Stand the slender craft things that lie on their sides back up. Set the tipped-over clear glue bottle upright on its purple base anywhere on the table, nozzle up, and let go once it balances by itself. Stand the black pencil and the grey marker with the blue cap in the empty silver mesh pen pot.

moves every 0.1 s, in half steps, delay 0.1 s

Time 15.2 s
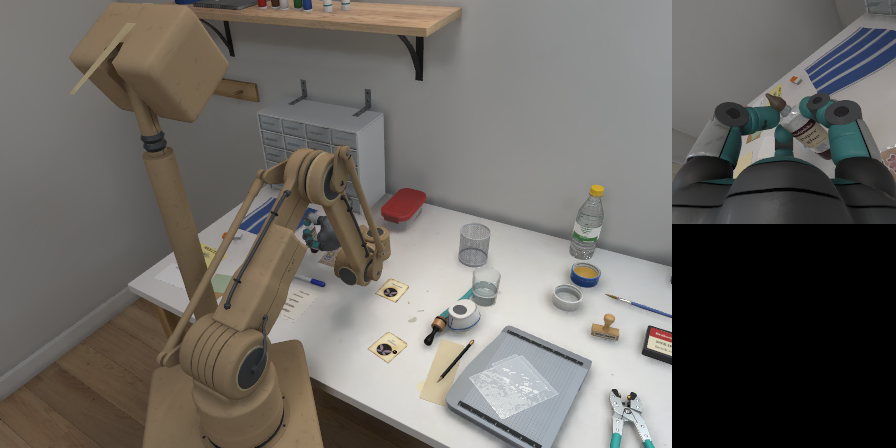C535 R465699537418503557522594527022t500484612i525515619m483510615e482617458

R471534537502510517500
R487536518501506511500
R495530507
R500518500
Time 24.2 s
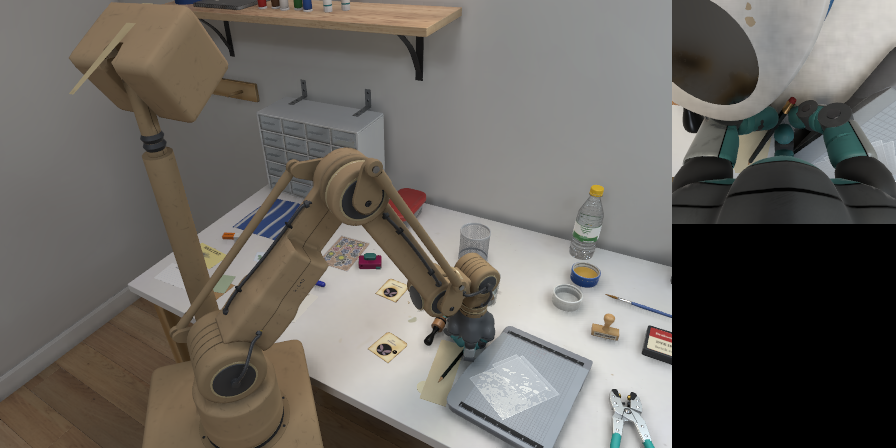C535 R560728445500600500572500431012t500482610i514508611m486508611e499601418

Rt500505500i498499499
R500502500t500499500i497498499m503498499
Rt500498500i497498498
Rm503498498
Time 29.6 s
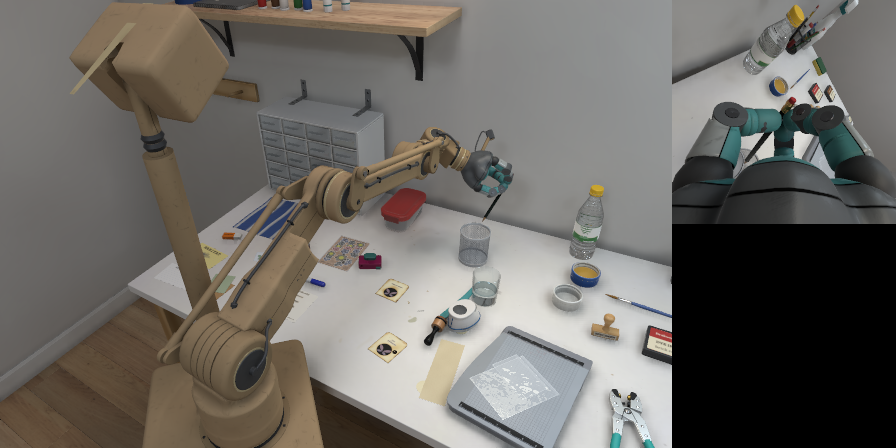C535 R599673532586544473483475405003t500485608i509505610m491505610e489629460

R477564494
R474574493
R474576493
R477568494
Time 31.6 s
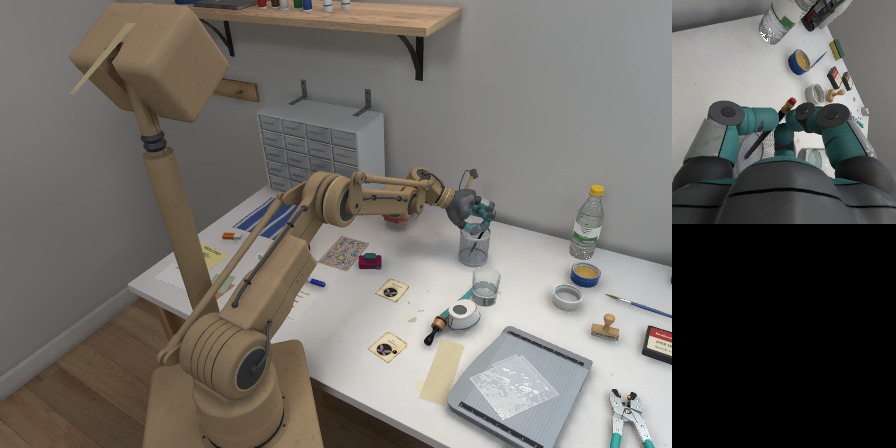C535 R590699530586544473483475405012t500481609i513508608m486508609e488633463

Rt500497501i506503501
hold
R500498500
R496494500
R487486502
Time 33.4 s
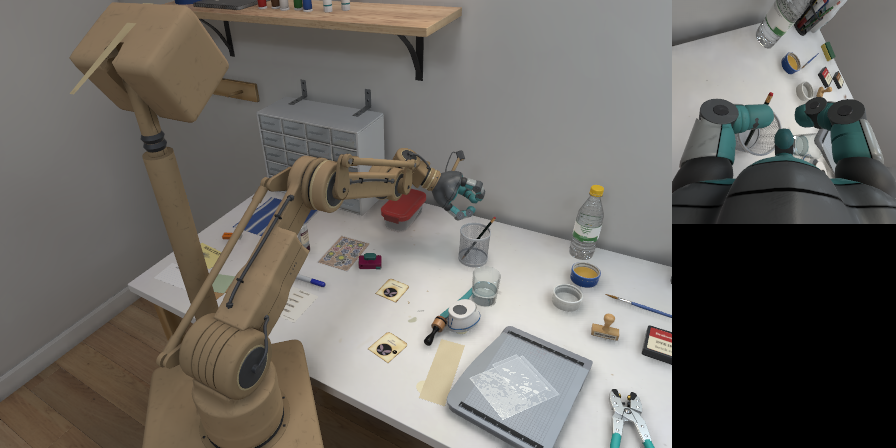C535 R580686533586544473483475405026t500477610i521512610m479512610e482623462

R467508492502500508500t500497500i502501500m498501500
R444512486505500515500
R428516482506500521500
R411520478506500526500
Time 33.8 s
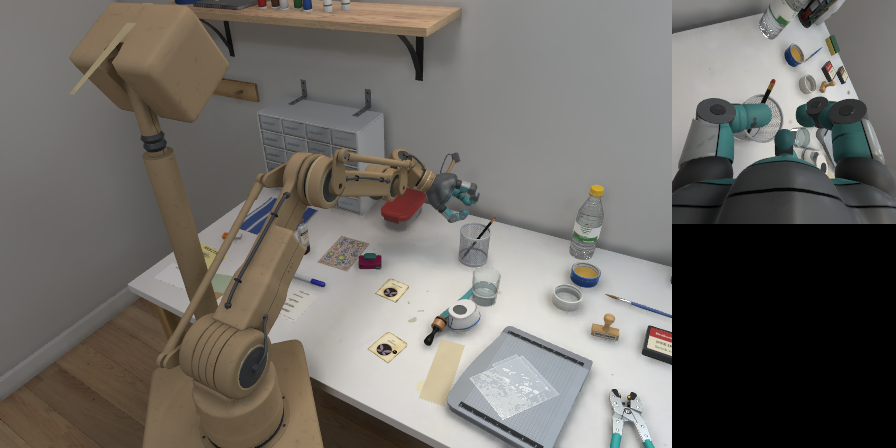C535 R574688531583549474484476404030t500474610i522513610m478513610e480619461

R401524476508500530500
R397526473509500531500
R397526473509500531500
R398526475509500531500
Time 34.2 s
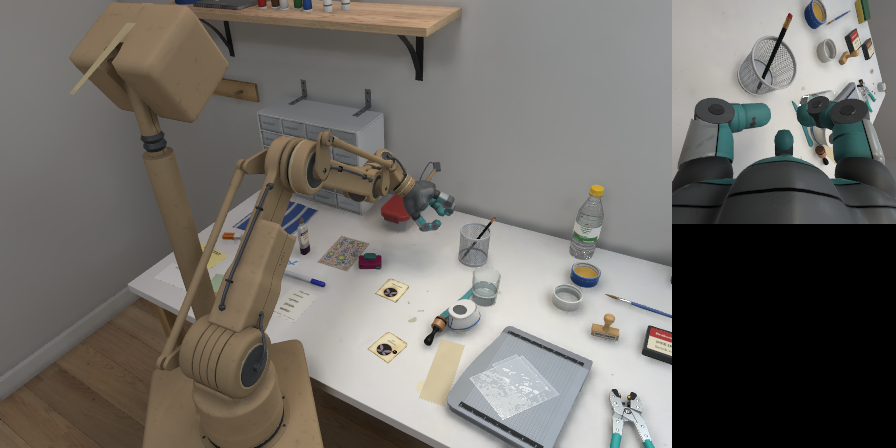C535 R555693526572565478489479403031t500474610i522513610m477513610e473608456

R396524476509500531500
R396526476509500531500
R397526473509500531500
R395526474509500531500
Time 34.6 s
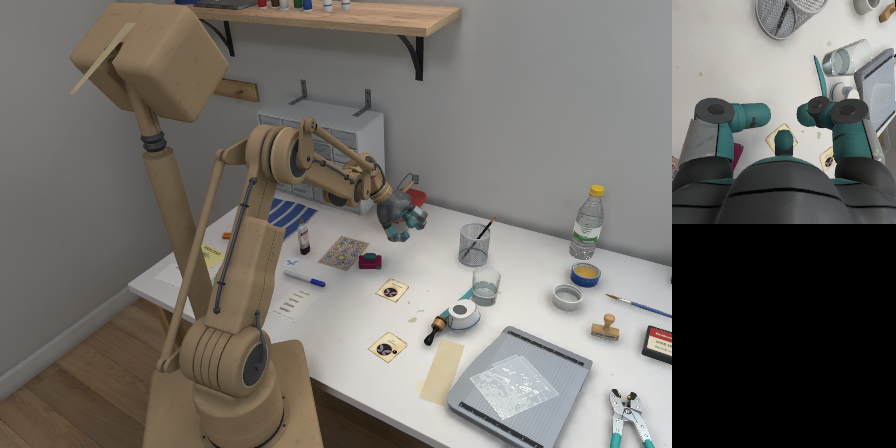C535 R534698522557580483494483402031t500474610i523513610m477513610e466600450

R395526474509500531500
R396526476507500532500
R398526475507498532500
R398526475510500533500
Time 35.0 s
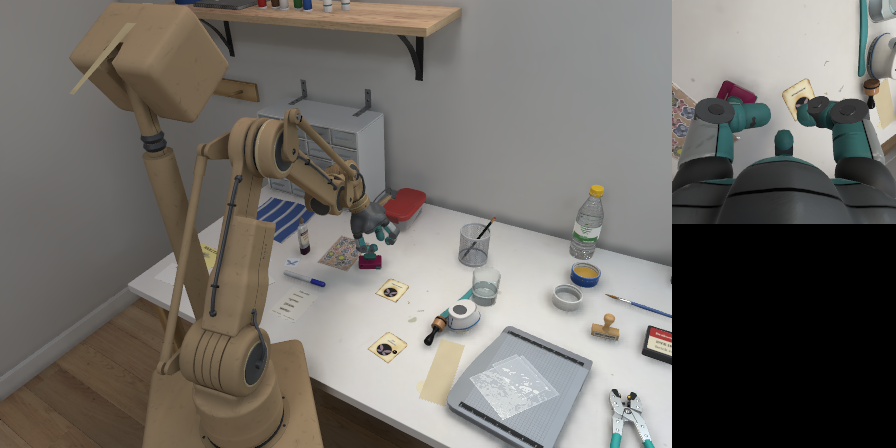C535 R513704517539591488497488401031t500474610i523513610m477513610e461594445

R395526474510500533500
R398526475509500531500
R401526476509498531500
R409522479507500528500
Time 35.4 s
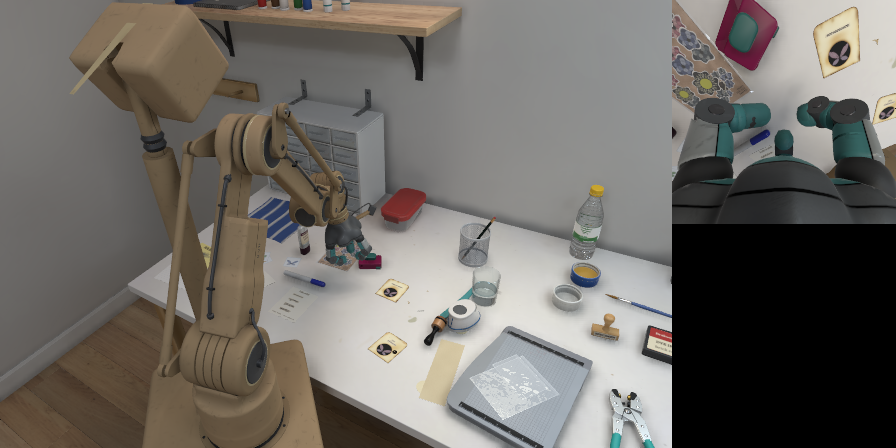C535 R492709511519598495500495400031t500474610i523513610m477513610e457590441

R423518480505500524500
R444514486504500518500
R462510492504500513500
R482504496
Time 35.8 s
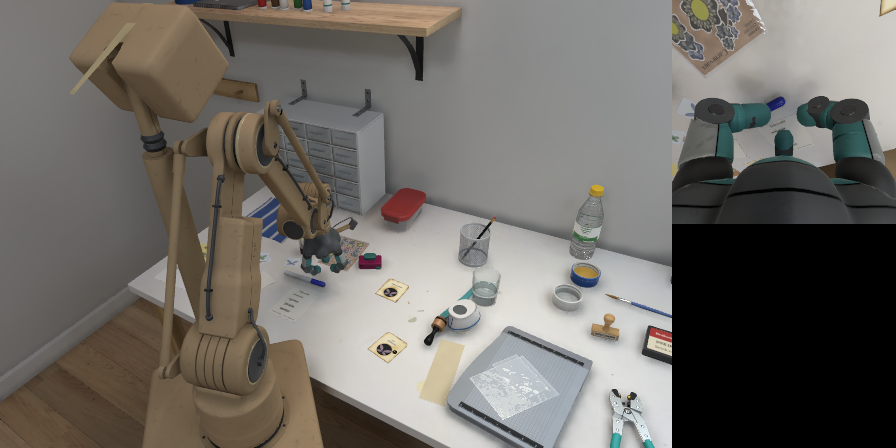C535 R476713508503600499501499400031t500474610i523513610m477513610e454589440

hold
R499500498
R500500500
hold
hold
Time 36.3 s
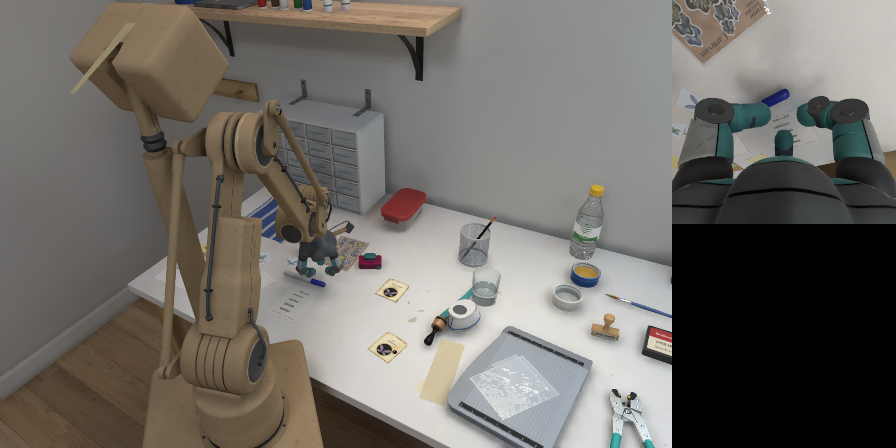C535 R474714507500600500501500400031t500474610i523513610m477513610e454589440

hold
R500516500
R498536501
R498554501498498501500
R498558501
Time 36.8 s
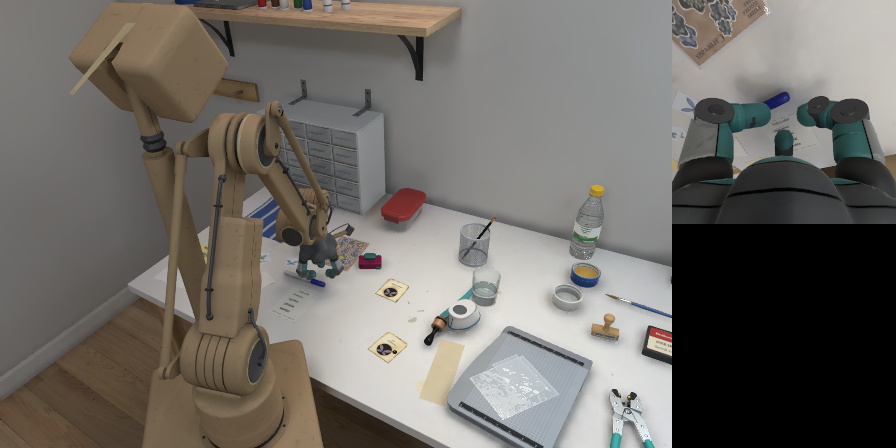C535 R474718507500600500501500400031t500474610i523513610m477513610e455591443

R500550500500498500500
R500536500
R500518500
R500506500
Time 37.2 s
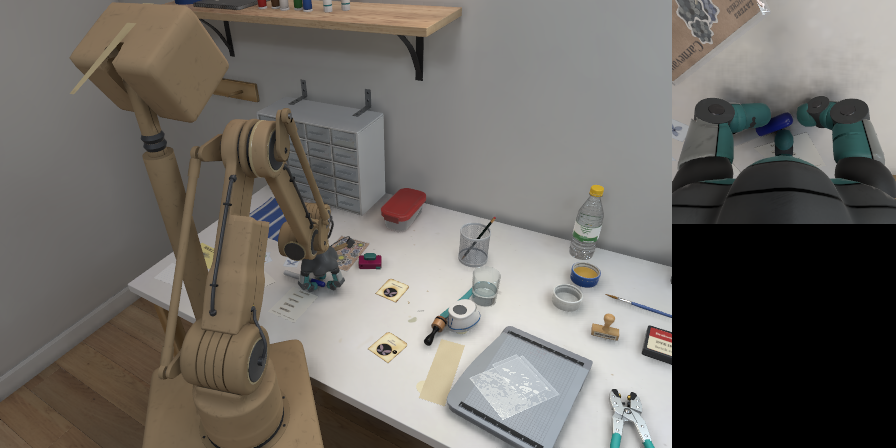C535 R473728507500600500502500400031t500474610i523513610m477513610e457597450

Rt500501501i498499500m502499500
Rt500504501i496497500m505497500
hold
Rt500504501i495497502m506497502
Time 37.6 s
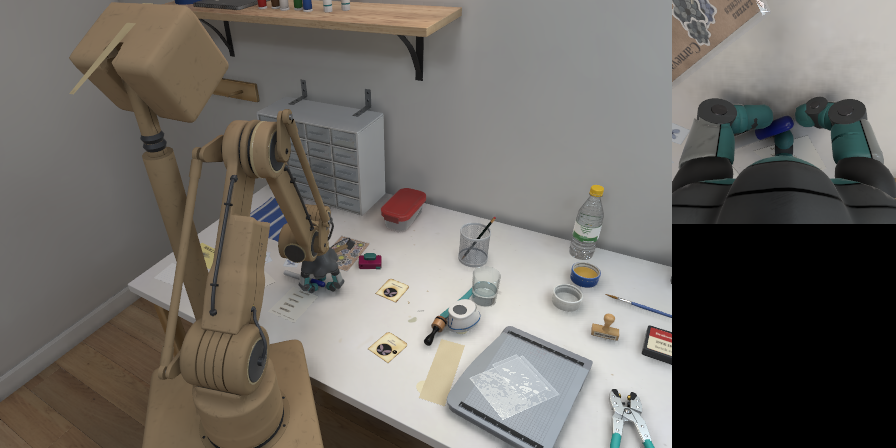C535 R473728507500600500502500400026t500477609i520512610m480512610e457597451

Rt500504500i494497502m506497502
Rt500504500i494497501m506497501
Rt500502500i495497500m501499500
Rt500501499i499499498m501499498
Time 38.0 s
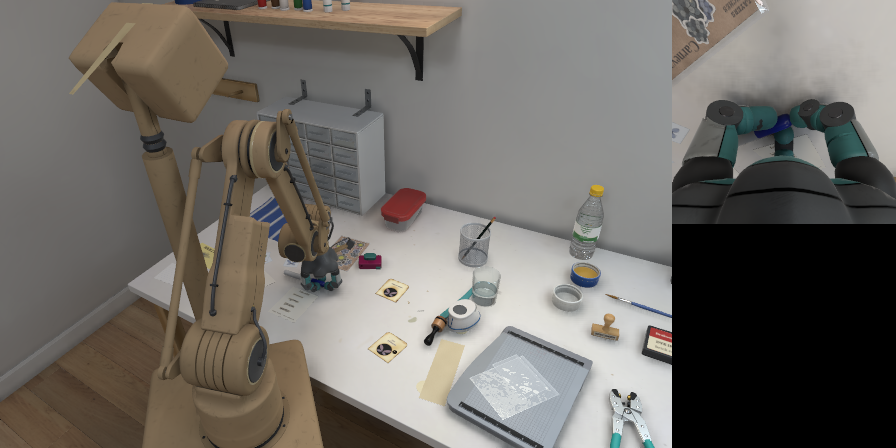C535 R473728507500600500502500400015t500481610i516509612m485509612e457597451

Rt500502497i497498496m503498496
Rt500504496i496497494m506497494
R500500500i496497496m505497496
R500486500t500503498
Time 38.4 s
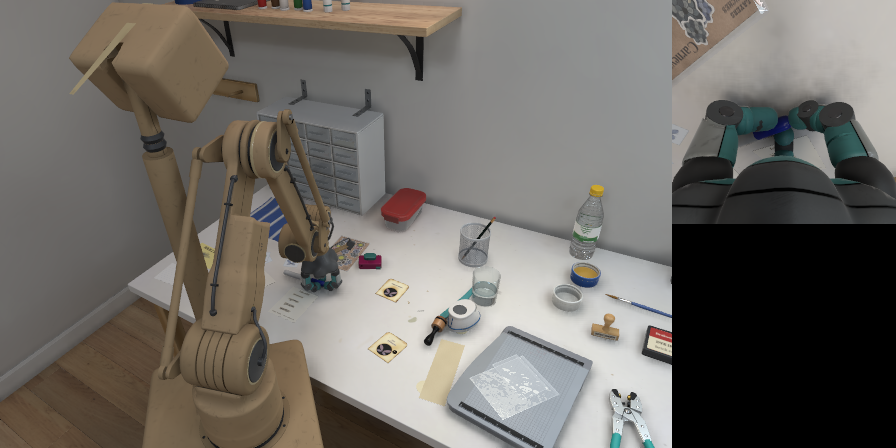C535 R473729507500600500502500400014t500481608i514508610m485508610e457597451

R500470500t500502499i497498498m503498498
R500454500i498499499
R500448500m503498498
R500454500
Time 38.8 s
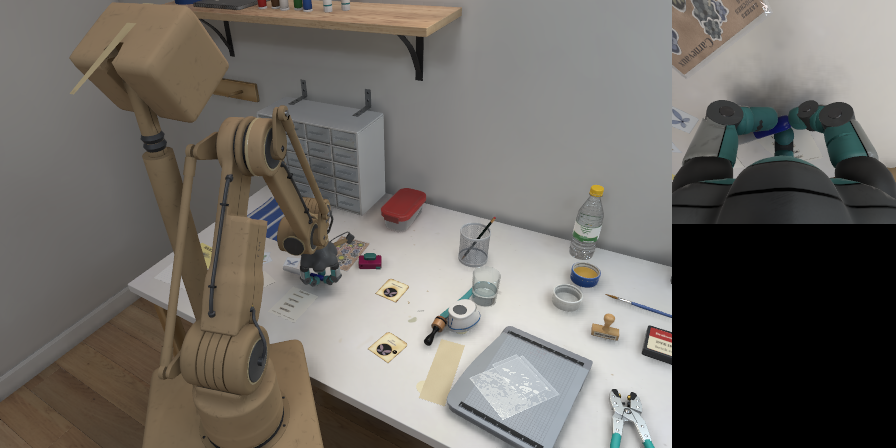C535 R473722507500600500502500400014t500481609i515508610m485509610e456594447

R499466498
R500482500
hold
hold
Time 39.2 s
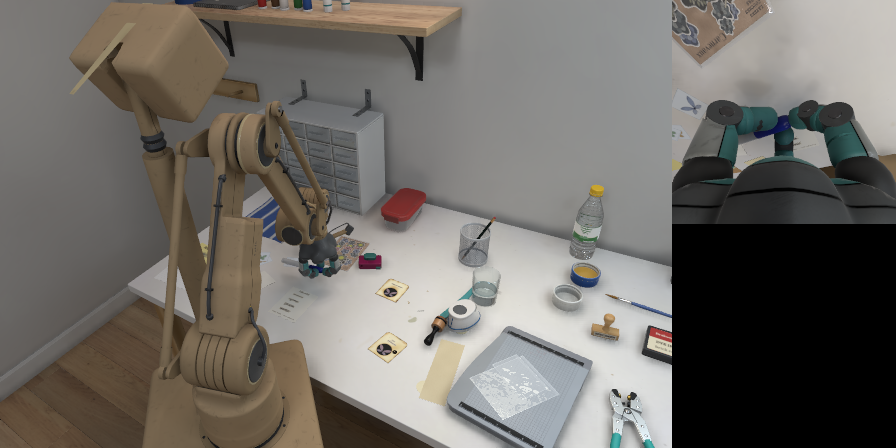C535 R473716507500600500502500400014t500481609i515508610m485509611e454590442

hold
R514490502498500496500
R530482507496498491500
R552470510492496484500
R568462515490494480500
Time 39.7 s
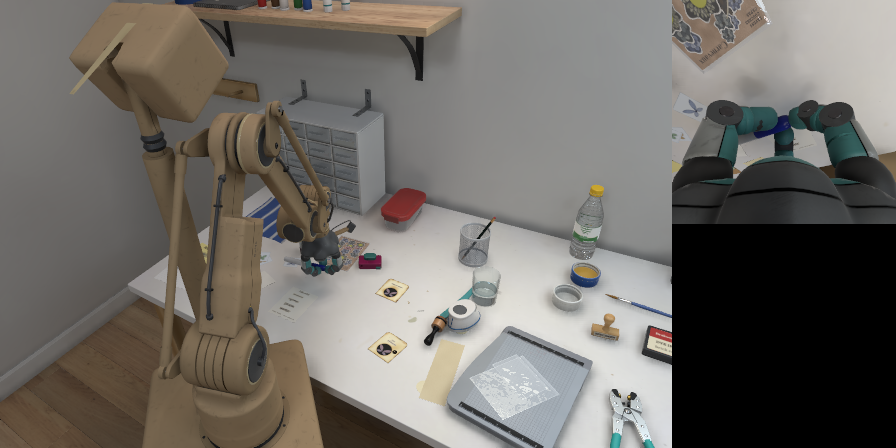C535 R476714508503600498502498400014t500481609i515508610m485509611e454590441

R583452519487494475500m503497497
R593450520487494473500i497498498m504497496
R598448520486494471500t500503498i497498497m504496496
R599448520485492470500m504496496
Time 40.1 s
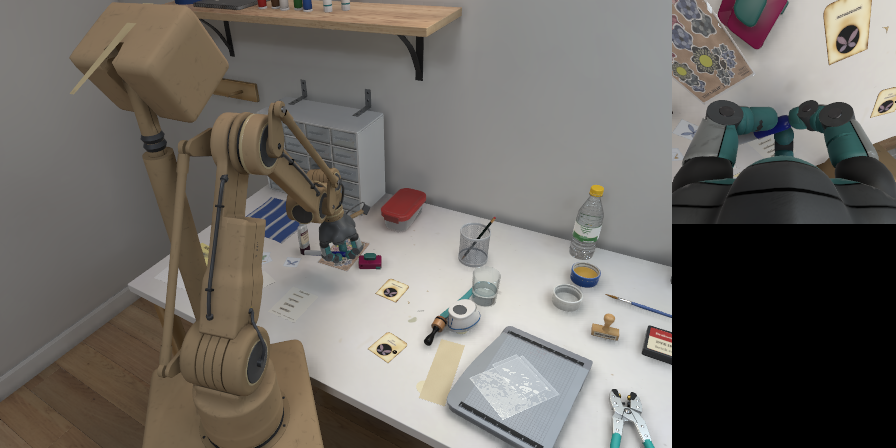C535 R492705511518598491505489401014t500481609i515508610m485509610e456589440

R598448520487492469500m504496496
R598450522487492469500m504496496
R600452521484492468500m504496496
R601454523484492468500m504496496
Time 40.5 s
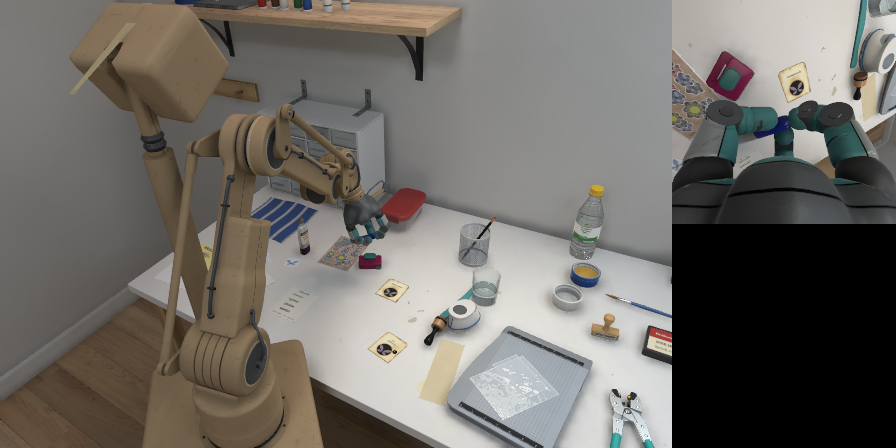C535 R512695515538591483507478403014t500481609i514508610m485508610e459591442

R600456521484494468500m504496496
R602458520486492467500m504496496
R603460522486492467500t500503497m504496496
R605462521484492468500m504496496
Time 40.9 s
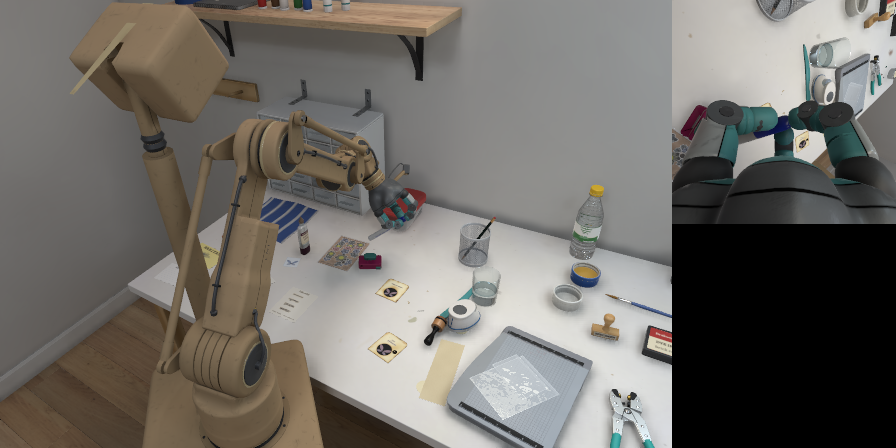C535 R533686520557578475506466406014t500481609i514508610m485508610e464596447

R606464523484492468500m504496496
R606468523484492468500t500503498m504496496
R606470523486492467500m504496496
R606470523484490468500m504496496
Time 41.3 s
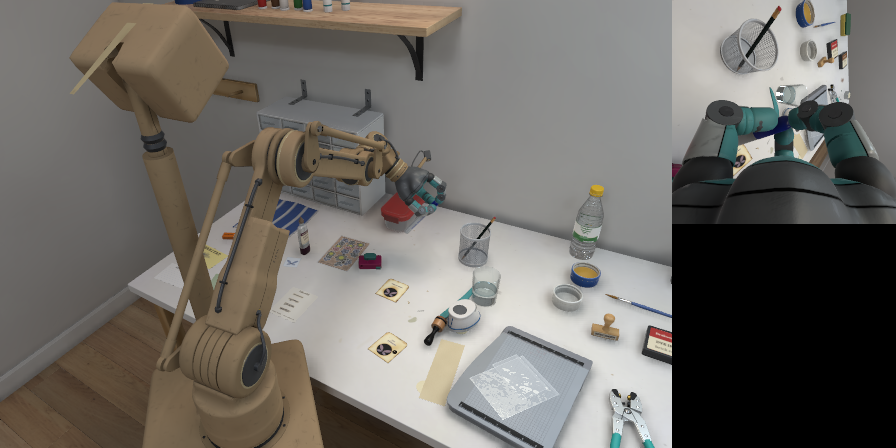C535 R555679524574561471502455411014t500482608i514508610m485508610e470604453

R607472522483490466500i498498498m504496496
R606474523484490468500m504496496
R596478521487492469500m504496496
R581482518489492474500m504496496
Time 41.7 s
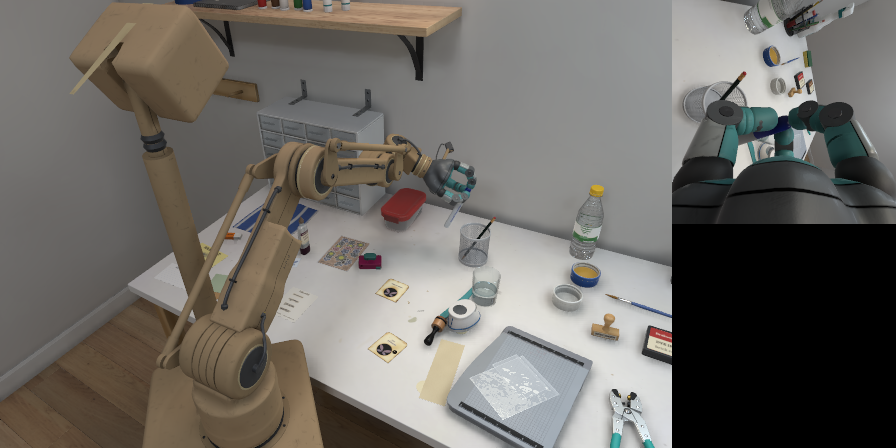C535 R576673529586540469496445417014t500481608i515508610m485508610e478615458

R560486512490494480500m504496496
R540490509493496486500m504495496
R521496505m504495496
Ri499499499m503496496
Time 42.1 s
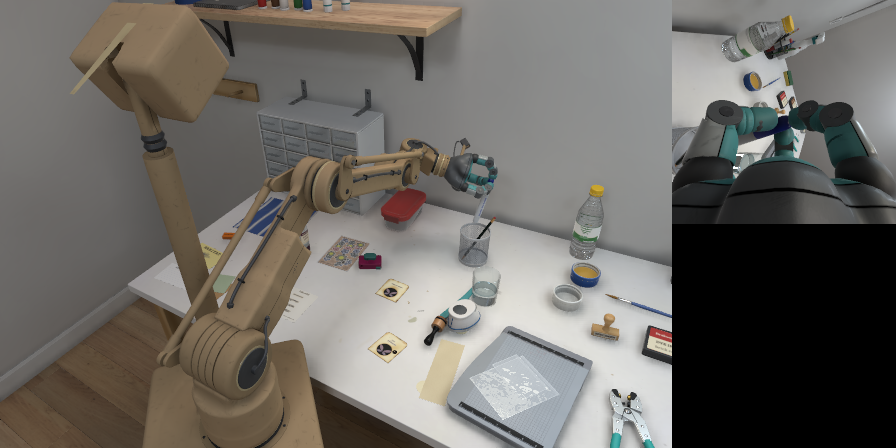C535 R590670532592526470491440420014t500481608i515508610m485508610e484624461

Rt500502499i500499500m503497497
Rm503497497
Rm503497497
R499498498i499499499m502497497
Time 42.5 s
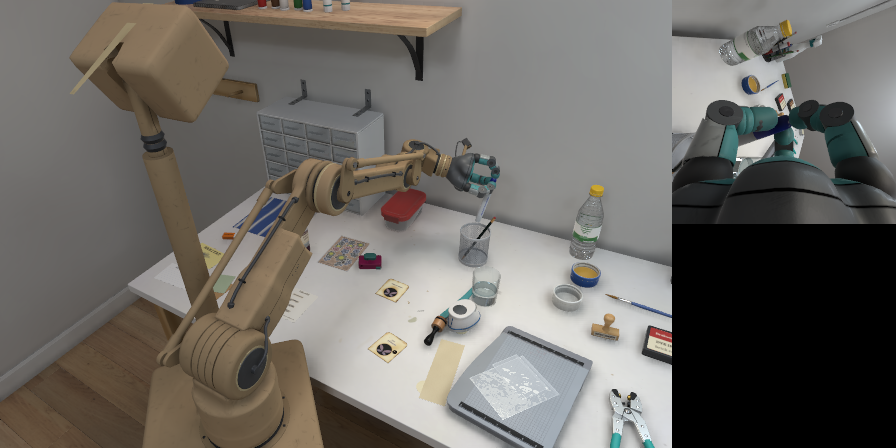C535 R591670532592524471490440420014t500481609i515509610m485508610e484625461

R499500498i499499499m502497497
R497512499i499499499m503496497
R494530501i499499499m503496497
R492550502i499499499m503496497
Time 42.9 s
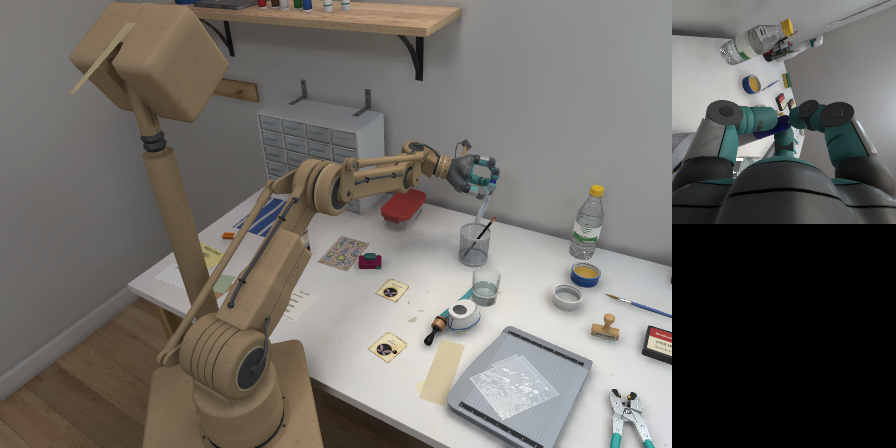C535 R590671532592524471490440420015t500481609i515509610m485509610e484625461

R489566501i499499499m503496497
R487576502i499499499m502496497
R487578500t500503498i499499499m502496497
R487570502i499499499m502496497
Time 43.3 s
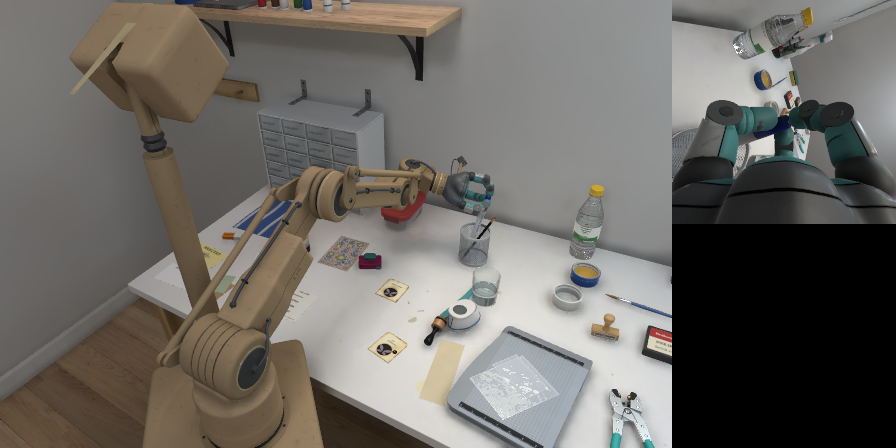C535 R588685532593524471490440420015t500481609i515509610m485509610e485631464

R489560501i499499499m502496497
R491544500i499499499m503496497
R496530500i499499499m503496497
R497514499i499499499m503496497
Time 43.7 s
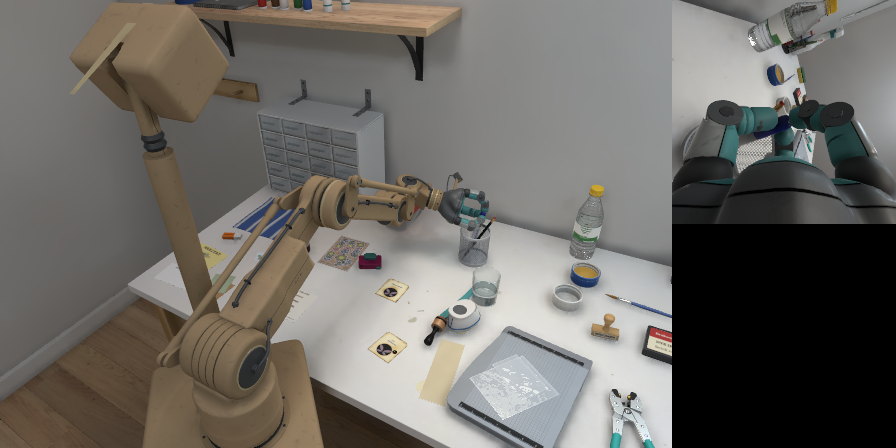C535 R586697532593524471490440421014t500481609i515509610m485509610e486638467

Ri499499499m503496497
Ri499499499m503496497
Ri499499499m503496497
Rt500502499m502497498
Rt500501500i500499500m501499500
